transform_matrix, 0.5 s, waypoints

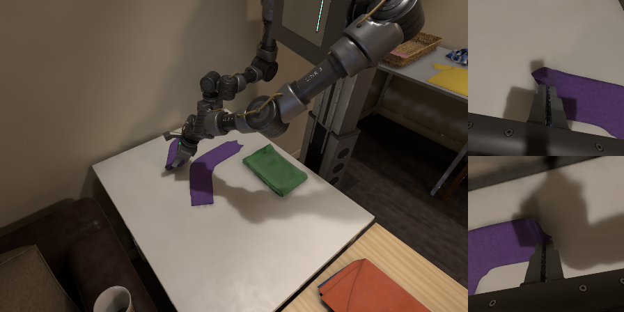R 354 -290 843, 8 -2 -100, -96 -26 -7, 4. L 576 -93 842, 46 -20 -87, -38 -93 2, 4. Base. Camera 701 740 1627, -31 -67 -68, -91 41 0
right matrix: 0.253 -0.965 0.075 0.354 -0.967 -0.255 -0.020 -0.290 0.038 -0.068 -0.997 0.843; gripper: 0.004
left matrix: 0.805 -0.378 0.457 0.576 -0.320 -0.926 -0.203 -0.093 0.499 0.018 -0.866 0.842; gripper: 0.004
base: 0.000 0.000 0.000

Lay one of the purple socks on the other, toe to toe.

right matrix: 0.296 -0.948 0.118 0.343 -0.955 -0.297 0.012 -0.182 0.024 -0.117 -0.993 0.871; gripper: 0.005
left matrix: 0.858 -0.330 0.395 0.557 -0.291 -0.944 -0.156 0.031 0.424 0.019 -0.905 0.871; gripper: 0.006
